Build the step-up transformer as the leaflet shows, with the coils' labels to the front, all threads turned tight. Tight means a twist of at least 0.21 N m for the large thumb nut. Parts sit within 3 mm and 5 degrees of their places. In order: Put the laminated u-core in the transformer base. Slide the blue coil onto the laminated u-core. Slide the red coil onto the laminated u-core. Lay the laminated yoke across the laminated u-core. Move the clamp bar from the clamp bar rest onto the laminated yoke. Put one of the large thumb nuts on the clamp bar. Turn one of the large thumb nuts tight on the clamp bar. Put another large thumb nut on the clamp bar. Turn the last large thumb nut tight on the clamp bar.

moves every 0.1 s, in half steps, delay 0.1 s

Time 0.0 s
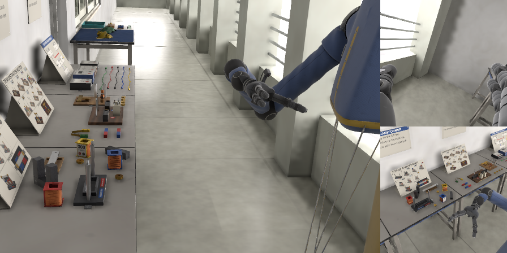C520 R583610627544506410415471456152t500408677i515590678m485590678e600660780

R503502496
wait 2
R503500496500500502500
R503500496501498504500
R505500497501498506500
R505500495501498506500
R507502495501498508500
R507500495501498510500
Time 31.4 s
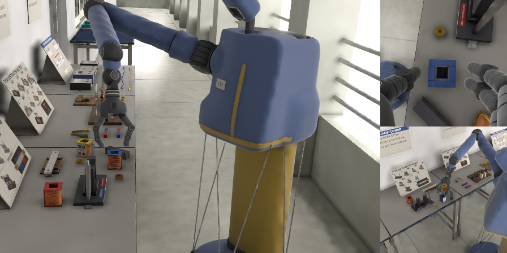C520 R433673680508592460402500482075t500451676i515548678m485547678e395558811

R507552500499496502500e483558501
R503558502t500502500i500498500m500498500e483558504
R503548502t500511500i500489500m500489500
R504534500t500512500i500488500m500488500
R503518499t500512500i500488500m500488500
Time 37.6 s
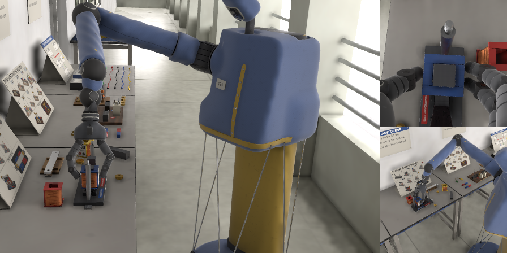C520 R422675615505591459401500489069t500453676i515544678m485544678e396558750

R503452499t500497500i500503500m500503500
R503438499500502500500
R504442500502508501500
R503454499502520501500
R504470498502528501500
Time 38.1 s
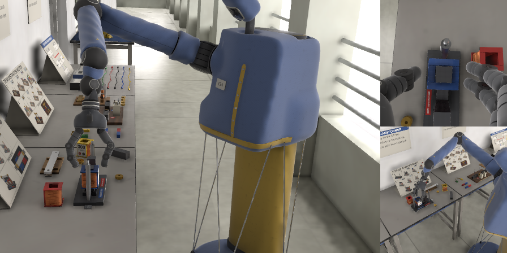C520 R422661615501591459400500496074t500451676i515547678m485547678e398551752

R502474497503534499500
R502472497503538499500
R502472497504540500500e521470473
R501472498504540500500e524468468
R500470496503540502500
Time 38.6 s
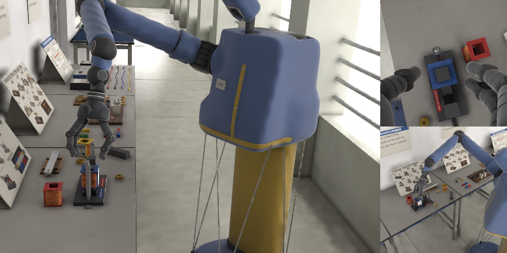C520 R421655614490592463404501527074t500451676i515547678m485547678e402545747

R499472494503538502500
R496474495503538499500
R495474492503538499500
R494474491503538499500
R492476490503540499500
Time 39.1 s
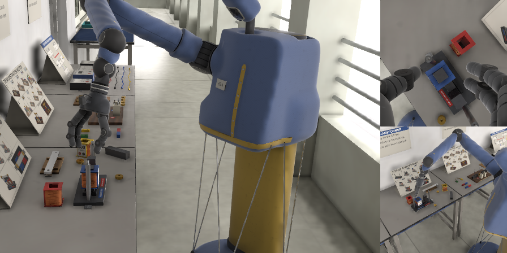C520 R419647613478593471421501562074t500451676i515547678m485547678e408539738

R487478490503540499500
R487482487503538499500
R484484488503538499500e533478454
R482488487503538499500e547462451
R481490486503538499500e541474452
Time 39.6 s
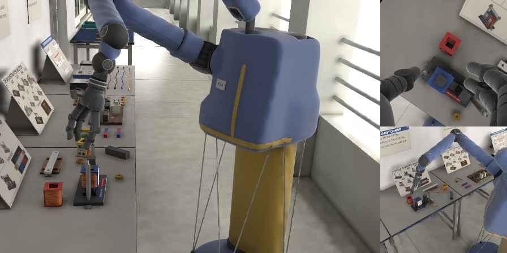C520 R414642611472594481446501584074t500451676i515547678m485547678e416533728

R479496485501538498500e531494453
R476502485501540498500e538488450
R476506485501540498500e539490449
R482506484500538500500e526506450
R481510486500538500500e529506450
